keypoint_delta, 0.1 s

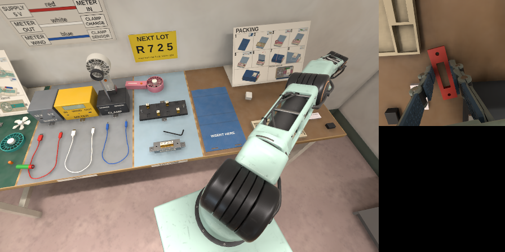R 558 732 603, 1 100 1, -36 -1 93, 31. Base. Camera 754, 0 83 56, 100 0 0

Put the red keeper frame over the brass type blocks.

R499471499489500528511500472 B500500500
